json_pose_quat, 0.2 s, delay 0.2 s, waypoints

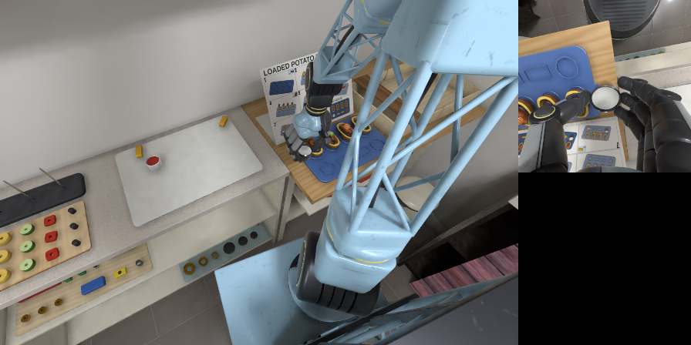R 462 -163 124, 1 1 -100, 10 100 1, 48, tips 0 -35 175, 30 30 177, 0 36 178, -30 29 177. Camera 8 178 761, 54 -20 -82, -35 -94 0
{"arm": {"position": [0.462, -0.163, 0.124], "rotation": [0.003, 0.049, 0.999, 0.003], "gripper": 0.048, "thumb": [0.000, -0.035, 0.175], "index": [0.030, 0.030, 0.177], "middle": [0.000, 0.036, 0.178], "ring": [-0.030, 0.029, 0.177]}}

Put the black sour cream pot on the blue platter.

{"arm": {"position": [0.432, -0.249, 0.121], "rotation": [0.001, -0.016, 1.000, -0.001], "gripper": 0.033, "thumb": [0.000, -0.029, 0.174], "index": [0.030, 0.031, 0.177], "middle": [0.000, 0.026, 0.176], "ring": [-0.030, 0.030, 0.177]}}
